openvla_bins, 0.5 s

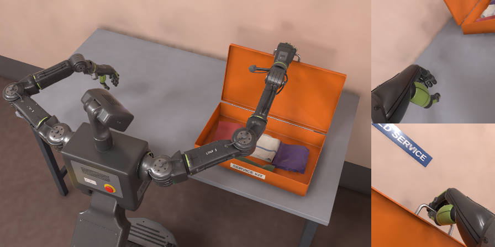R 423 -311 1833, 33 -18 93, 21 -95 -25, 0, tips 16 43 123, 25 52 126, 4 49 123, -12 49 121, -28 55 110. L -354 -181 2028, 12 66 74, -79 51 -33, 24, tips 15 -27 124, 21 -66 125, 4 -66 125, -12 -67 122, -28 -69 109. Base. Camera 1562, -2 -67 -74

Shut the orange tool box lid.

111 152 96 119 127 130 0 128 128 128 128 127 128 128 128 128 128 128 128 129 128 128 128 128 128 128 128 128 64 128 128 128 128 128 128 128 128 128 128 128 128 128 128 128 128 128 128
